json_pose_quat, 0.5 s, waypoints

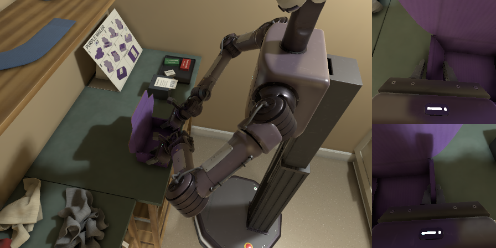R 488 -61 829, 66 3 -75, 4 -100 -1, 9. L 478 139 836, 66 5 -75, 7 -100 0, 46. Base. Camera 185 756 1823, 15 -64 -75, -96 -27 4
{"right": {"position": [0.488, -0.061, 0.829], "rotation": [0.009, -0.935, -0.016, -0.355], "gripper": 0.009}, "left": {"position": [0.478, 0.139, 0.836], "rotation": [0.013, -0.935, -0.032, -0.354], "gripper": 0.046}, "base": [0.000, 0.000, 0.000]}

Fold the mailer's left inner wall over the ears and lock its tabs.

{"right": {"position": [0.489, -0.061, 0.828], "rotation": [0.009, -0.933, -0.015, -0.359], "gripper": 0.006}, "left": {"position": [0.479, 0.150, 0.836], "rotation": [0.014, -0.934, -0.033, -0.356], "gripper": 0.009}}
